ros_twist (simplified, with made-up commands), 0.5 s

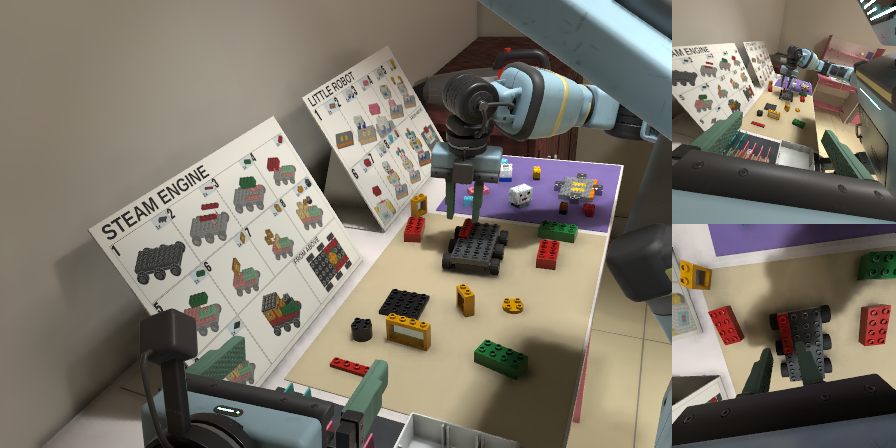R 519 -319 76, 6 -1 -100, -98 -21 -5, 32. L 416 306 266, 18 -96 -24, -98 -19 0, 110. Base. Camera 182 586 577, 49 -73 -47, -85 -51 -10

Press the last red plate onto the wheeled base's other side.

right_twist: {linear: {x: 0.015, y: 0.240, z: 0.051}, angular: {x: -0.08, y: -0.47, z: 0.92}}
right_gripper: {position: 0.032}
left_twist: {linear: {x: 0.000, y: 0.000, z: 0.000}, angular: {x: 0.00, y: 0.00, z: 0.00}}
left_gripper: {position: 0.110}
cmd_vel: {linear: {x: 0.000, y: 0.000}, angular: {z: 0.000}}
